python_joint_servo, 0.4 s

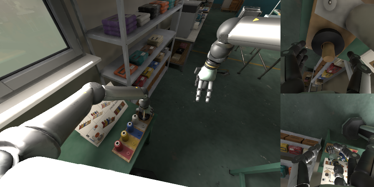R joints 120 32 -123 86 -74 25 -40, 607 -250 1221, 3 0 -100, -100 0 -3, 34, tips 0 -27 145, 23 103 129, 0 25 147, -23 102 130. L joints 70 10 -107 64 -55 -21 54, 602 52 873, 24 1 -97, -2 100 0, 113, tips 0 67 145, 23 -65 146, 0 -64 146, -23 -64 147. Torso joints 923. Base. Camera 135 11 1647, 65 11 -75, 16 -99 0
right.servo_j([2.090, 0.556, -2.151, 1.498, -1.297, 0.428, -0.691])
right.gripper.move(0.034)
right.move_thumb(0.000, -0.027, 0.145)
right.move_index(0.023, 0.103, 0.129)
right.move_middle(0.000, 0.025, 0.147)
right.move_ring(-0.023, 0.102, 0.130)
left.servo_j([1.213, 0.174, -1.864, 1.117, -0.957, -0.372, 0.939])
left.gripper.move(0.113)
left.move_thumb(0.000, 0.067, 0.145)
left.move_index(0.023, -0.065, 0.146)
left.move_middle(0.000, -0.064, 0.146)
left.move_ring(-0.023, -0.064, 0.147)
torso.move(0.923)
base.move(0.000, 0.000, 0.000)

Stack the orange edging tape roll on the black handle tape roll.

right.move_index(0.023, 0.103, 0.128)
right.move_ring(-0.023, 0.103, 0.129)
left.servo_j([1.332, 0.272, -1.804, 1.357, -1.120, -0.379, 1.088])
left.move_thumb(0.000, 0.066, 0.145)
left.move_index(0.023, -0.066, 0.146)
left.move_middle(0.000, -0.065, 0.147)
left.move_ring(-0.023, -0.065, 0.147)
